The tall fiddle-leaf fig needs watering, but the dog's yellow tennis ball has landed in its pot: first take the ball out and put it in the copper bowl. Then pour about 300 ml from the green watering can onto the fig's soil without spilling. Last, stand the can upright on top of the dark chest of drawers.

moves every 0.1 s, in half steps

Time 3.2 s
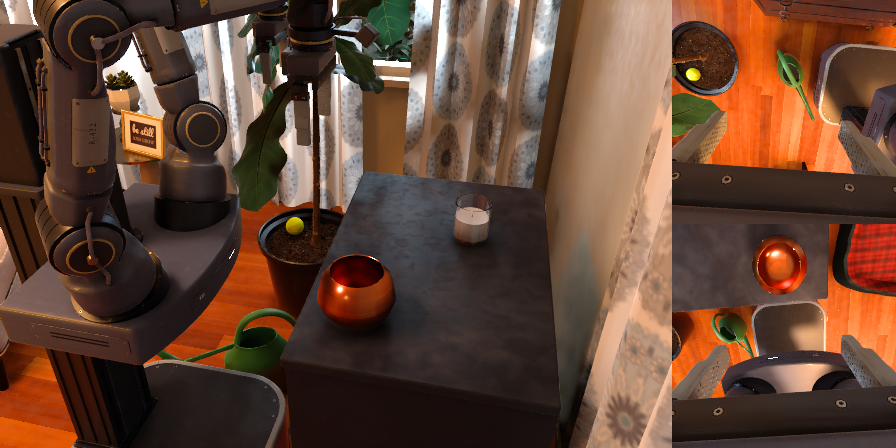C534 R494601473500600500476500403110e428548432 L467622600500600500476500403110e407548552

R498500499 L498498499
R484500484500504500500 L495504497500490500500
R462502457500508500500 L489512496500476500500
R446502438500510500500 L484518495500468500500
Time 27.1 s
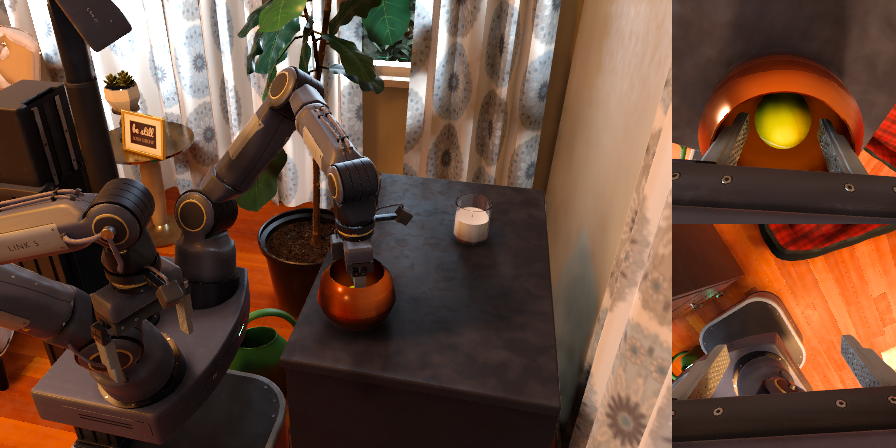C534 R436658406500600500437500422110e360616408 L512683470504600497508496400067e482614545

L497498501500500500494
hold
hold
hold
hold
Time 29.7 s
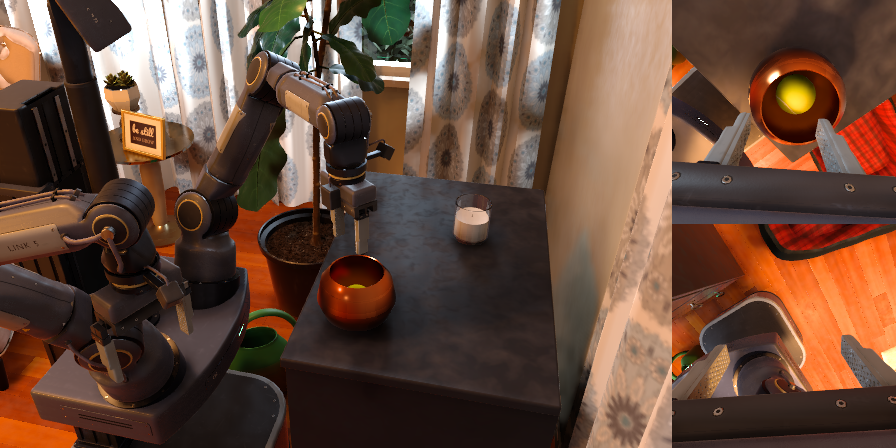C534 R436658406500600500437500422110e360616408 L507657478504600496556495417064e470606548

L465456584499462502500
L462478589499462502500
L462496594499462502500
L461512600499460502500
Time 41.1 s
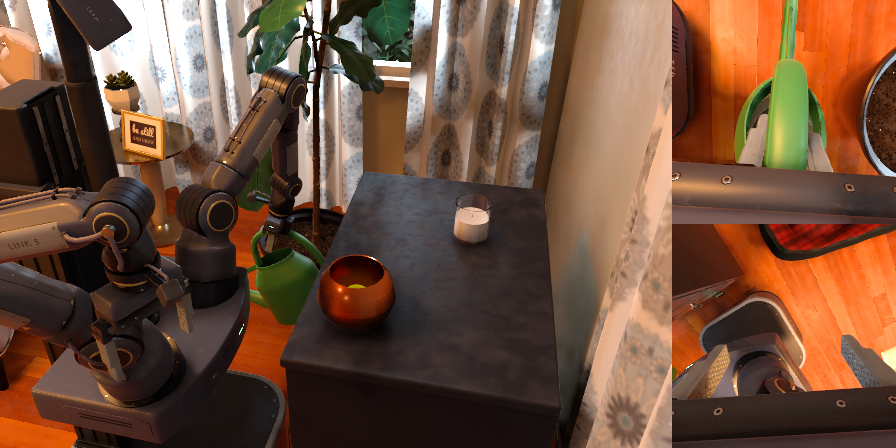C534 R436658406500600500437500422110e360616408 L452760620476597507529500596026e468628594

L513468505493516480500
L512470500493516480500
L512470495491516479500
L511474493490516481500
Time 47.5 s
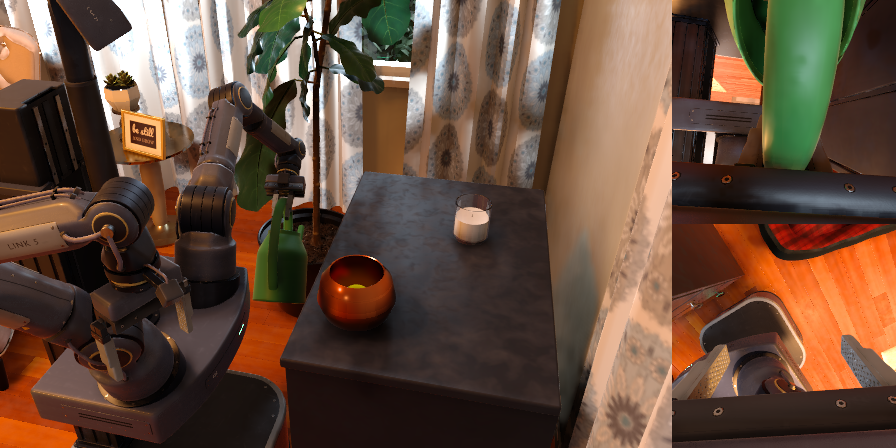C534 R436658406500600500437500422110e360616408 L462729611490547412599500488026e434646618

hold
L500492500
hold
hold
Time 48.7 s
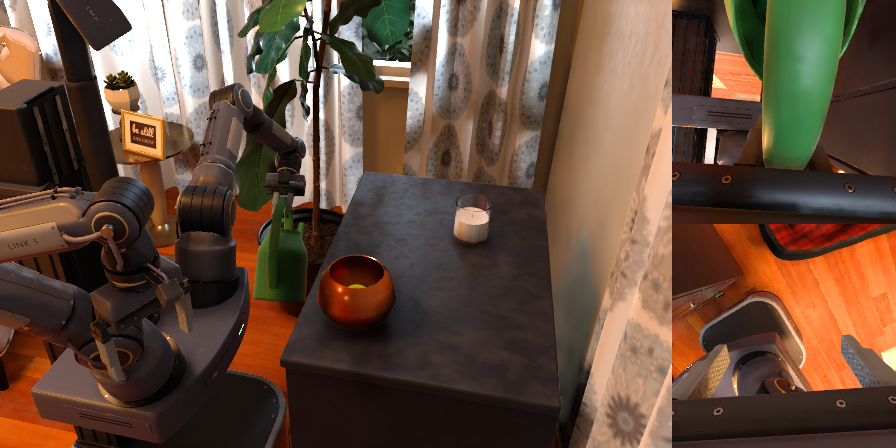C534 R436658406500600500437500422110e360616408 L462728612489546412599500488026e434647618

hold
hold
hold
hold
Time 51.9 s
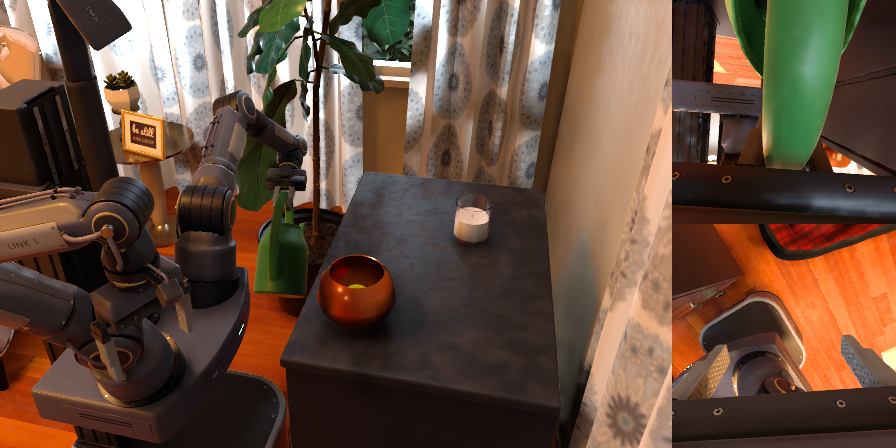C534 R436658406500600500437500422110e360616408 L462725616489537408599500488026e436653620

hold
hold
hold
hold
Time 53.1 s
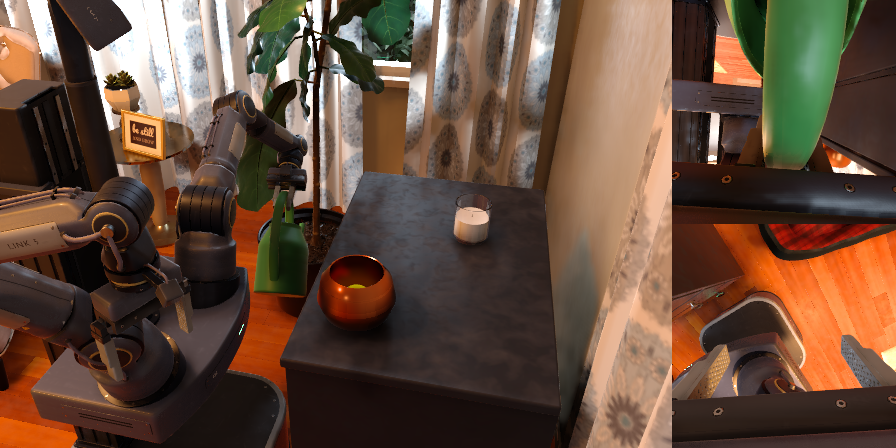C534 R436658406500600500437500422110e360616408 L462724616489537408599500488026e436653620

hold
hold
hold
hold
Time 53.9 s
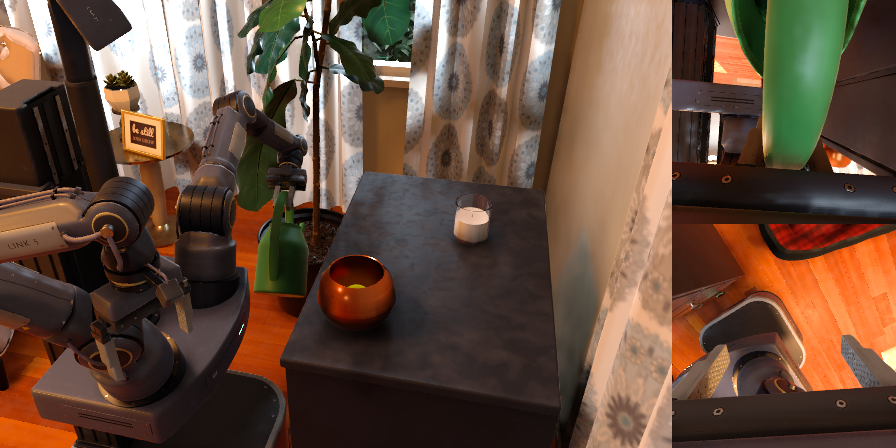C534 R436658406500600500437500422110e360616408 L462724616489537408599500488026e436653620

hold
hold
hold
hold
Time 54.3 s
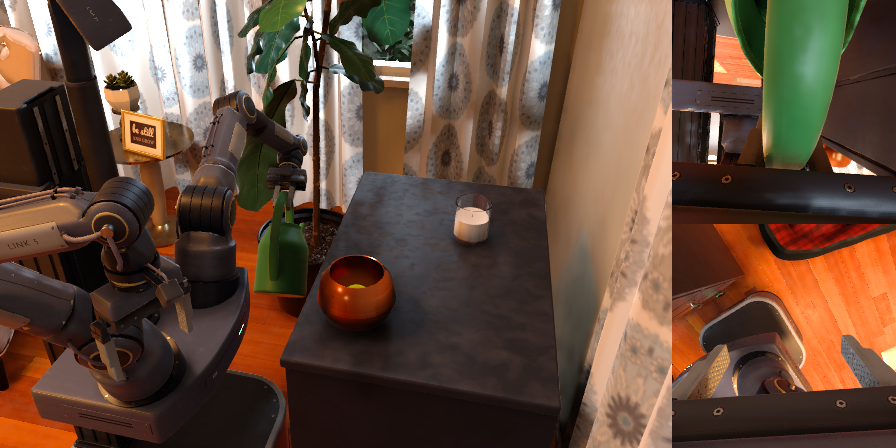C534 R436658406500600500437500422110e360616408 L462724616489537408599500488026e436653620

hold
hold
hold
hold
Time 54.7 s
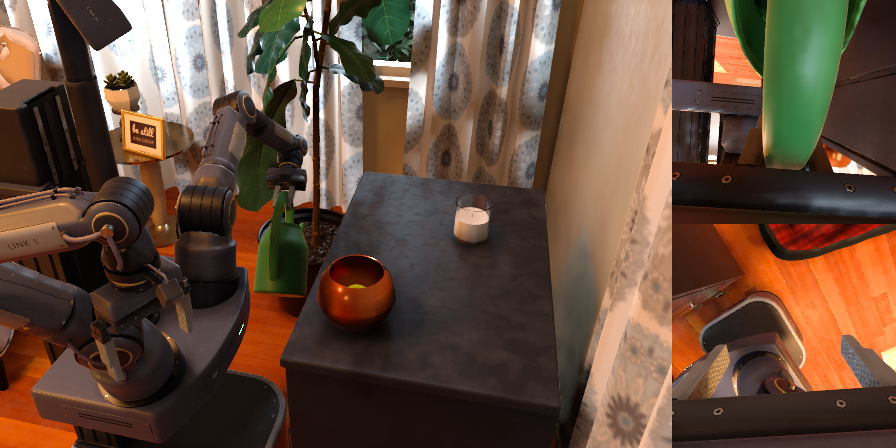C534 R436658406500600500437500422110e360616408 L462724616489537408599500488026e436653620

hold
hold
hold
hold
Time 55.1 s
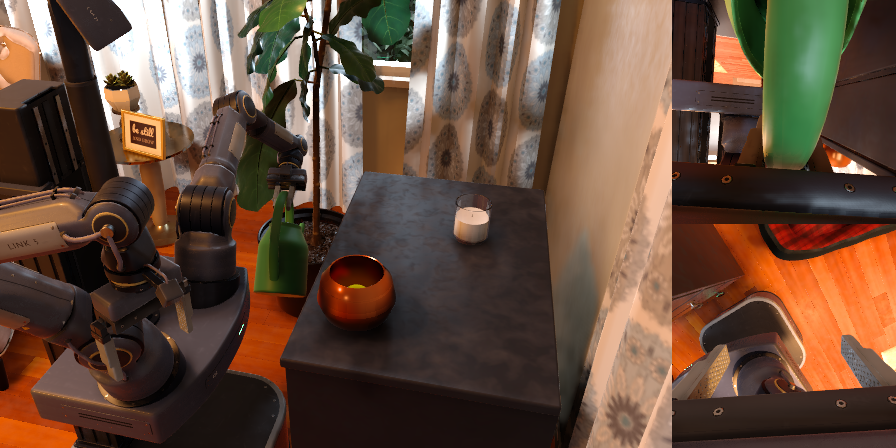C534 R436658406500600500437500422110e360616408 L462724616489537408599500488026e436653620

L499496497
L500498493500500500500
L498502487504500500500
L496508479510500499500
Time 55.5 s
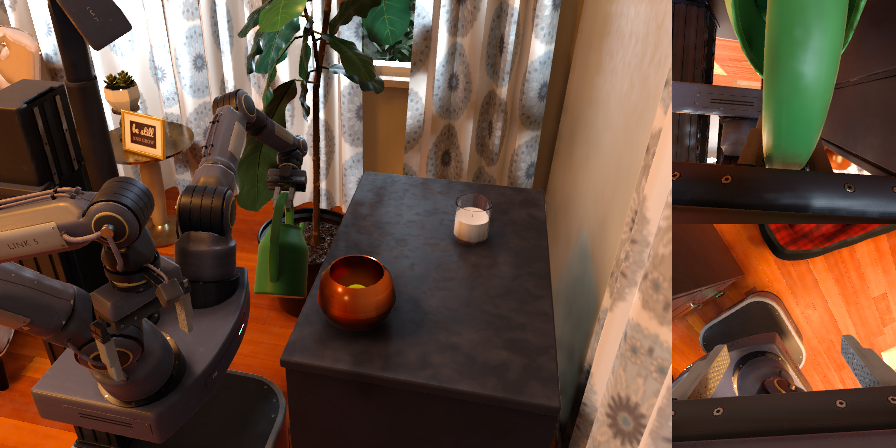C534 R436658406500600500437500422110e360616408 L462725615489539409599500488026e436651619

L495514472513500498500
L494518466515500497500e485466487
L495524465517500498500
L494528466517500498500
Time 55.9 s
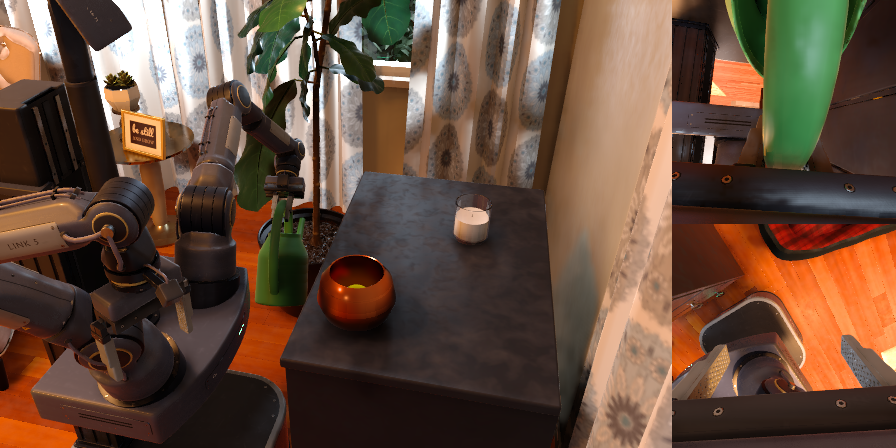C534 R436658406500600500437500422110e360616408 L461731608490551415599500488026e433644617

L496530470517500498500
L496528475515500497500
L498524480513500498500
L497512489508500498500
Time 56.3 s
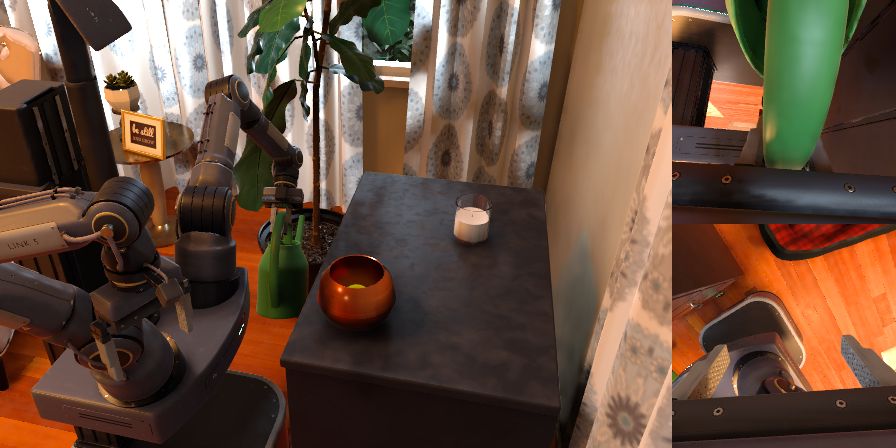C534 R436658406500600500437500422110e360616408 L461738603491561421599500488026e433640615

hold
hold
L500494500502500501500
hold
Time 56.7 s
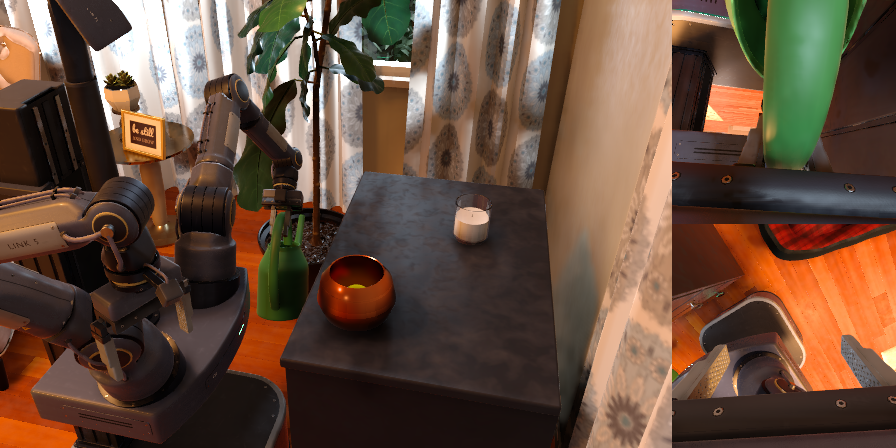C534 R436658406500600500437500422110e360616408 L461738602491562422599500488026e433640614

L500494500503500499500
hold
L500494500503500499500
hold
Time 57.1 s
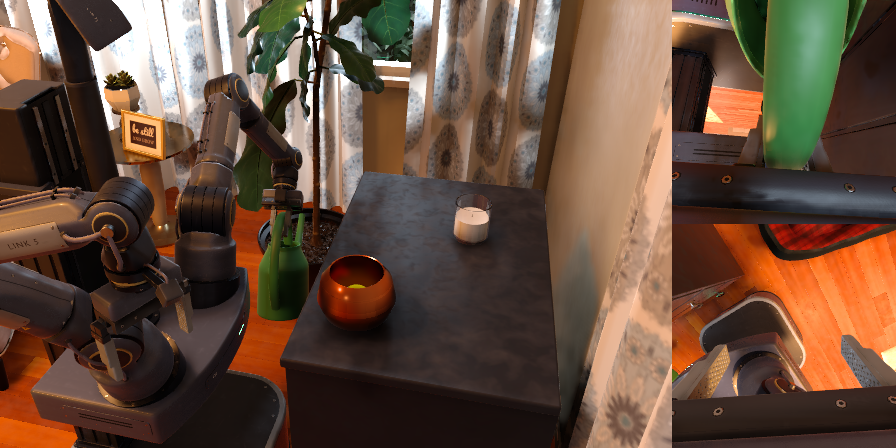C534 R436658406500600500437500422110e360616408 L461738602491563423599500488026e433639614

hold
hold
hold
hold
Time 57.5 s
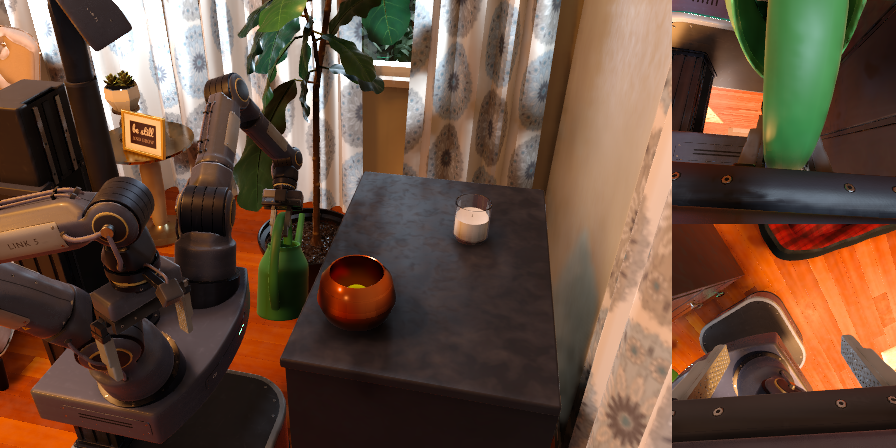C534 R436658406500600500437500422110e360616408 L461738602491563423599500488026e433639614

hold
hold
hold
Le520492493
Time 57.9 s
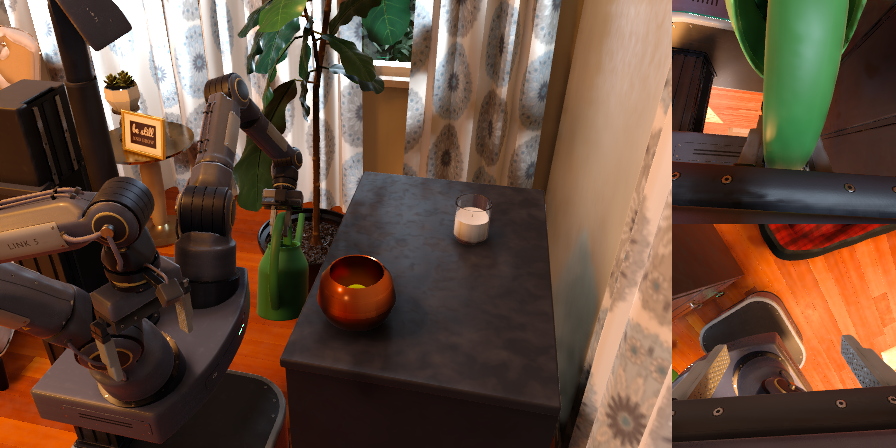C534 R436658406500600500437500422110e360616408 L461738602491563423599500488026e433639614

Le540484486
Le551484483
Le551486483
Le552488482
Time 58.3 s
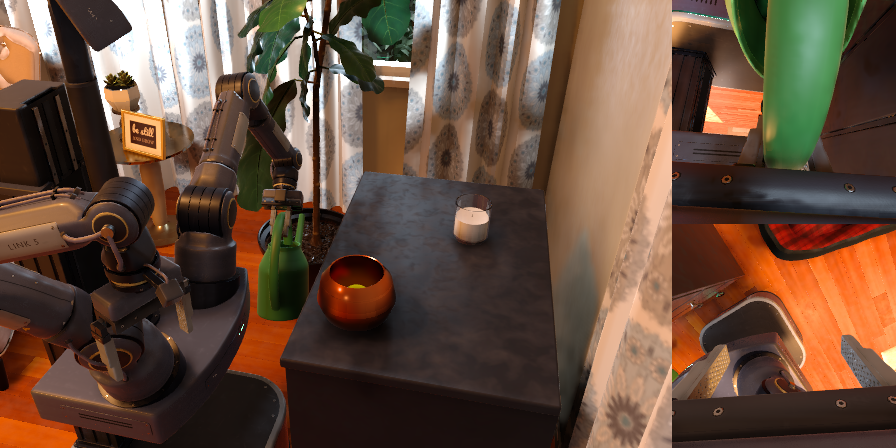C534 R436658406500600500437500422110e360616408 L461738602491563423599500488026e441637612

Le563488479
Le560492480
L499494502503502502500e550496481
Le562500476
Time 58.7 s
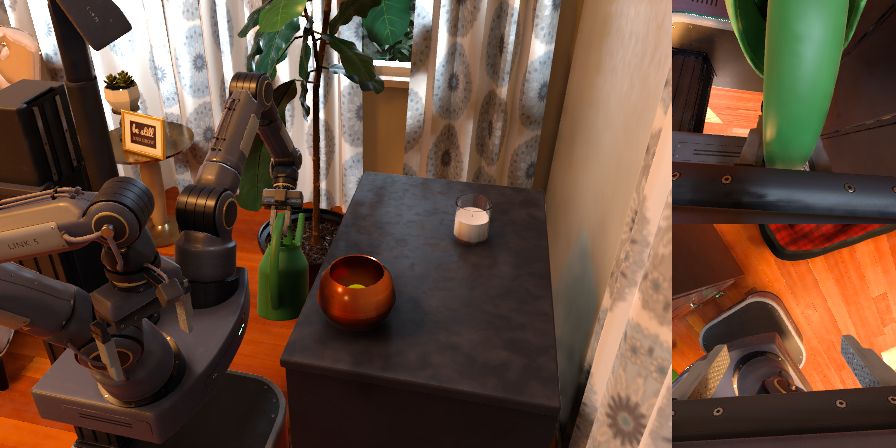C534 R436658406500600500437500422110e360616408 L460738603491563423599500488026e452635608

Le560502477
Le561506478
Le584512467
Le605518459
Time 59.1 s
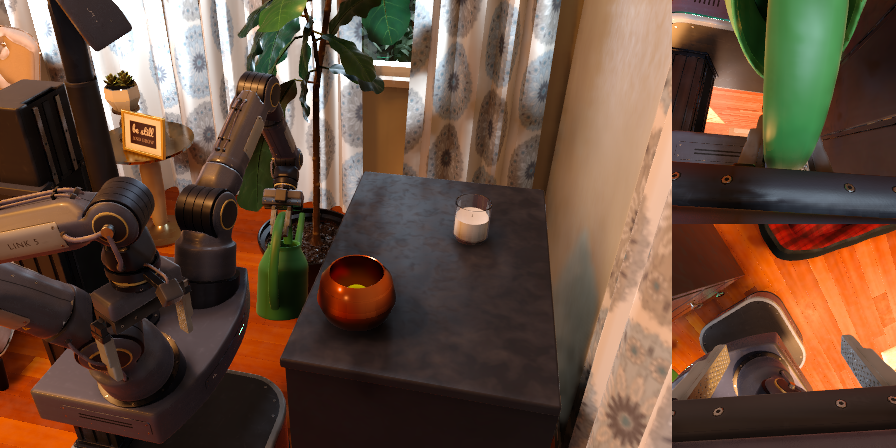C534 R436658406500600500437500422110e360616408 L461738603490563423599500488026e454635608

L500494500501500498500e606516457
Le645532441
L502480501e616520443
L499466502506506501500e563496455
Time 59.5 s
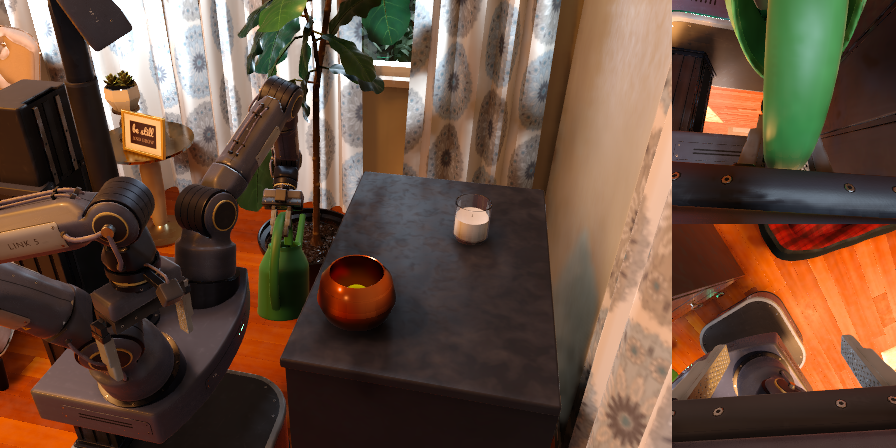C534 R436658406500600500437500422110e360616408 L461738602491563423599499488026e470638601

L497448494506510501500
L494432490504512500500
L496418484509514496500
L497410482516516496500
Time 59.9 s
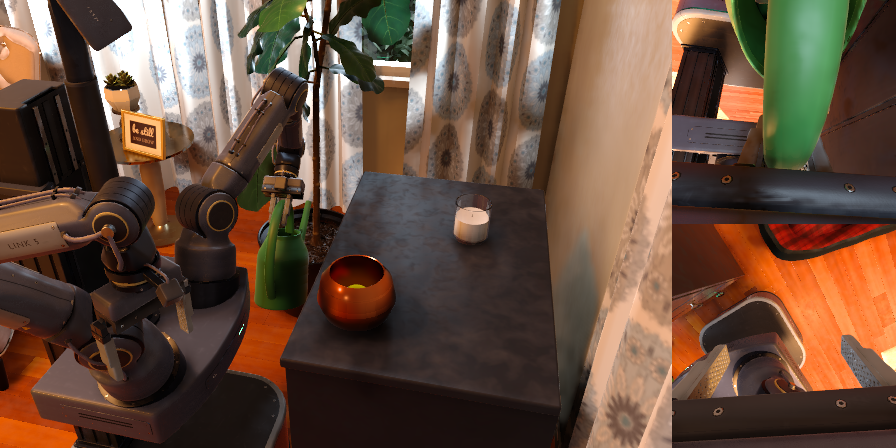C534 R436658406500600500437500422110e360616408 L460725600484566426598500480026e471628592

L499414481519518495500
L499424481517516494500
L499430481518514492500
L500436484518512492500
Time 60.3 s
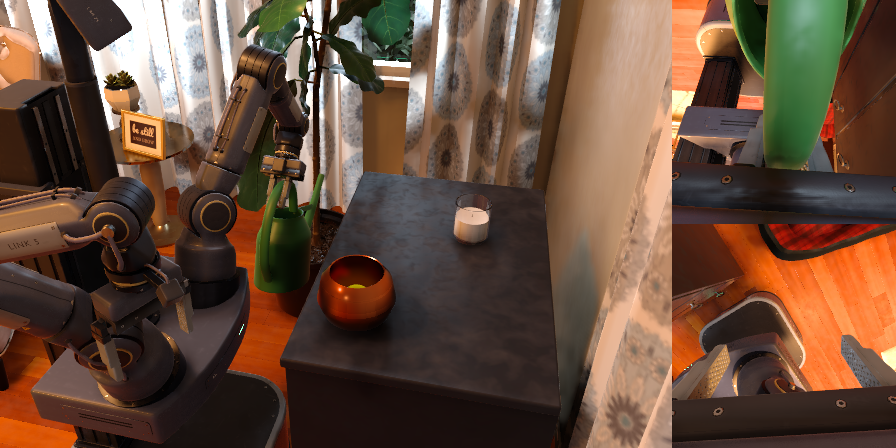C534 R436658406500600500437500422110e360616408 L460710596479576438595500468025e459610579

L502442485518510492500
L505444487519510490500
L505446487520510489500
L505446487520512489500
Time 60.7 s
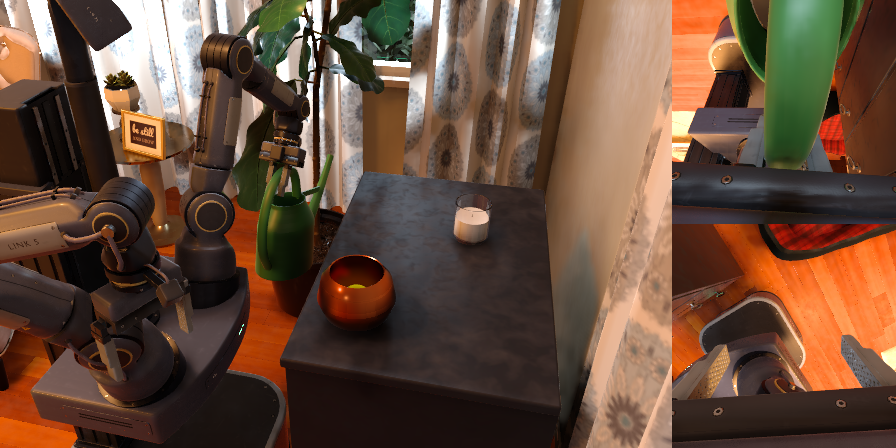C534 R436658406500600500437500422110e360616408 L461699593478584450592501461026e441601570

L504448489520510489500
L506446490520510489500
L508446491520508489500
L508446493519510490500
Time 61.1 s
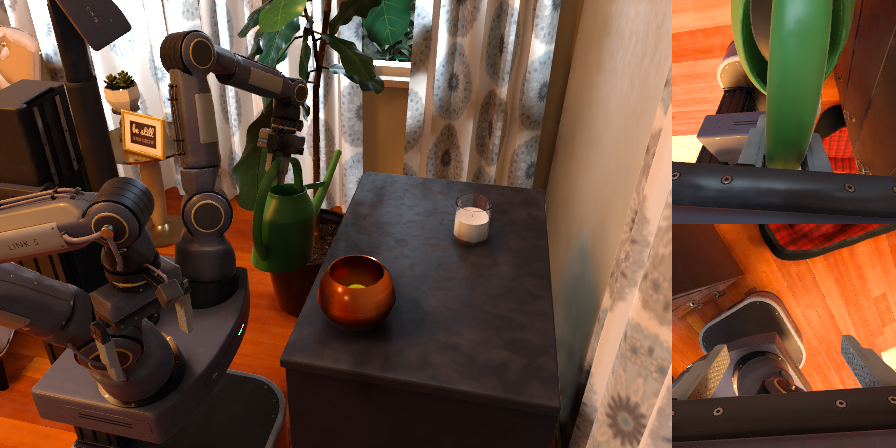C534 R436658406500600500437500422110e360616408 L462689590481591464589501454025e422599565

L511446493519510488500
L512446495519510488500
L512442495519510488500
L514438496519510488500
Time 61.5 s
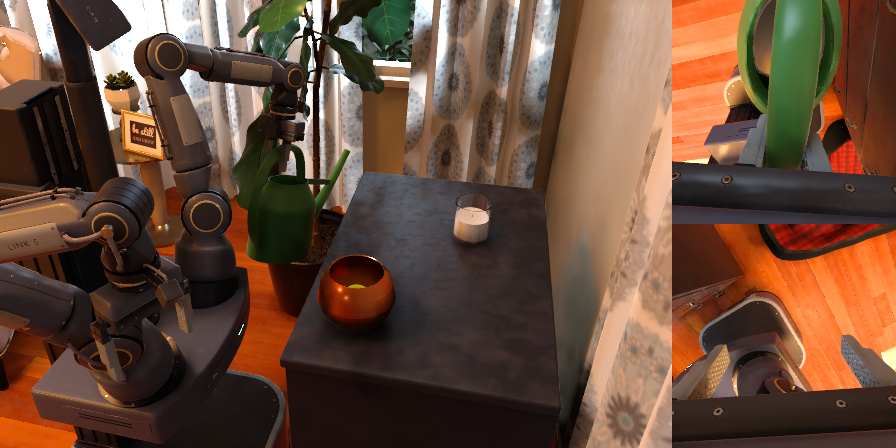C534 R436658406500600500437500422110e360616408 L464678589485596477585501447026e409600562

L515438497517510487500
L518436501517510487500
L520434502517510487500
L521434500517510487500
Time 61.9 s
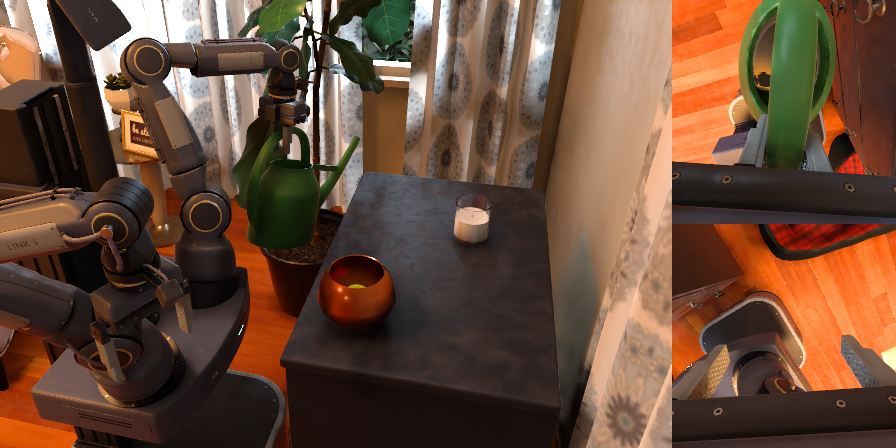C534 R436658406500600500437500422110e360616408 L467666589492599490581500441026e402602561

L523434500517510487500
L523440500515510486500
L525434501515510486500
L528430500516508484500
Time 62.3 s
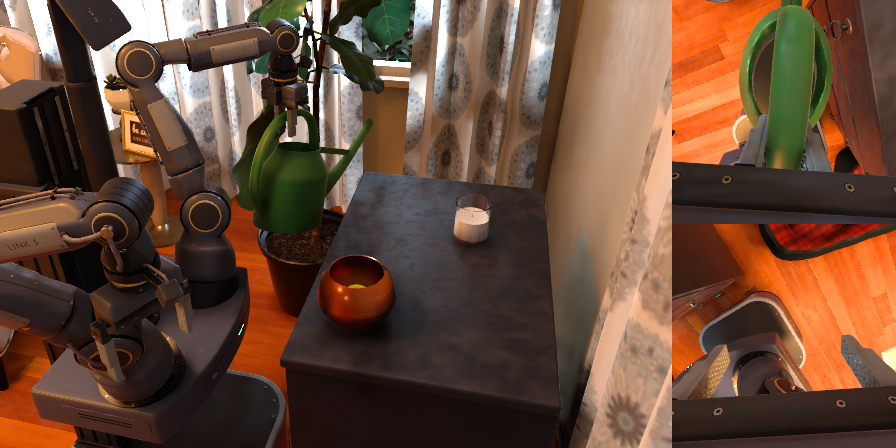C534 R436658406500600500437500422110e360616408 L472654589501600501576500435026e399603561

L532430497516508484500
L534432497516508484500
L541428496515508486500
L546426497516508484500
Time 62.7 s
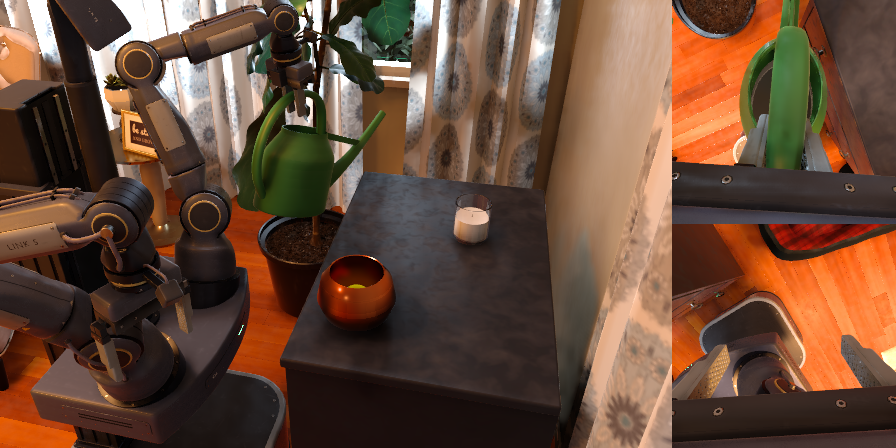C534 R436658406500600500437500422110e360616408 L480640589511599512573500431026e401603562

L555428493515508486500
L565428491513508485500
L581432487510506487500
L593442482505504491500
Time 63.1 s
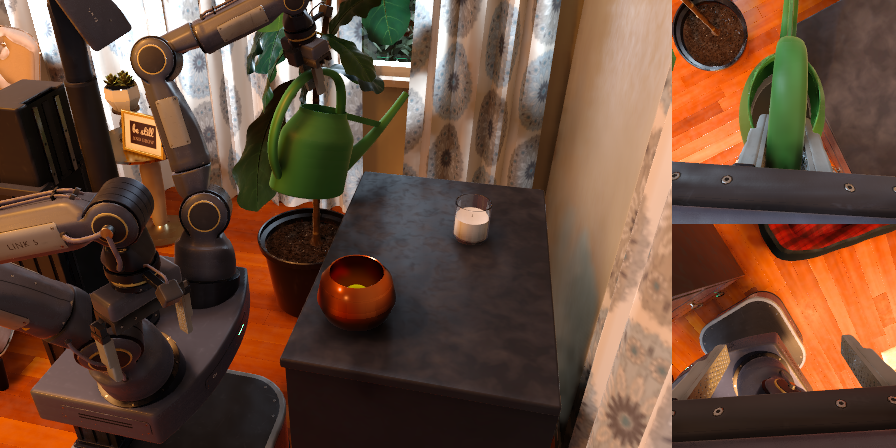C534 R436658406500600500437500422110e360616408 L493626587520596520569500428025e410601565

L604458480503502495500
L609474480
L613486480
L611496481
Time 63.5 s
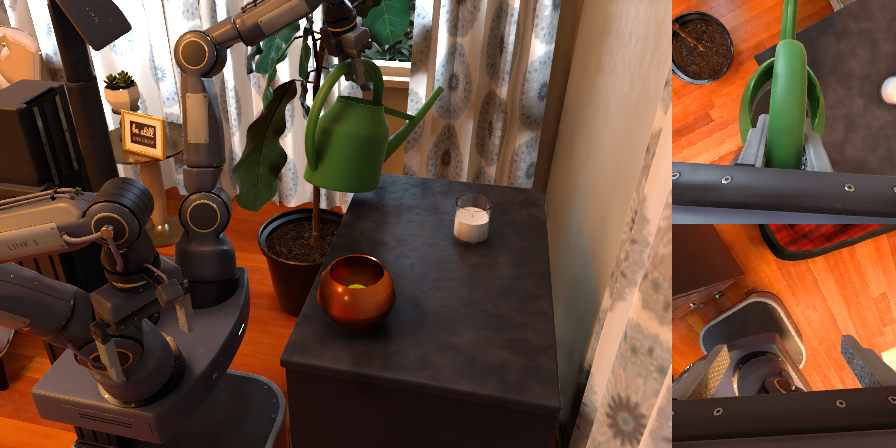C534 R436658406500600500437500422110e360616408 L516621583521596521569500427026e434600568

L606502481
L606506481501498498500
L596508482
L582508485
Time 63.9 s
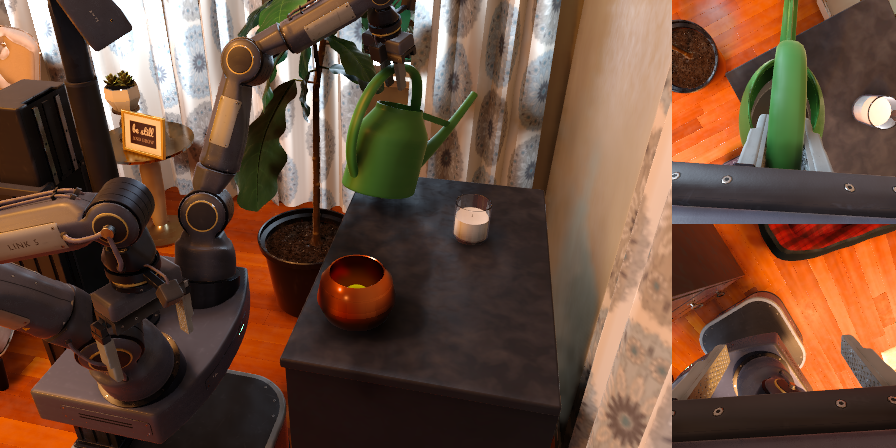C534 R437658406500600500437500422110e360616408 L539623580521596521569500428026e457604567

L559504490
L539502493
L519498495503498499500
hold
